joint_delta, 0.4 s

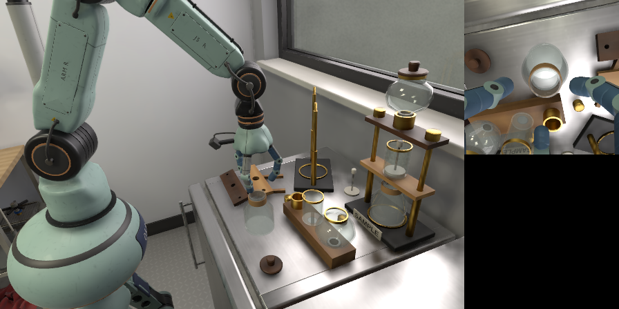R joints 16 18 115 1 43 -66, 411 -120 166, -1 -1 -100, 66 76 -1, 65, tips 0 -41 147, 35 20 147, -35 20 147. Torso joints 314. Base. Camera 197 -715 589, 23 85 -48, 94 -32 -11

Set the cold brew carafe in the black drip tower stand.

R484527501501469541501t500499500i500500500m500500500 B500500500
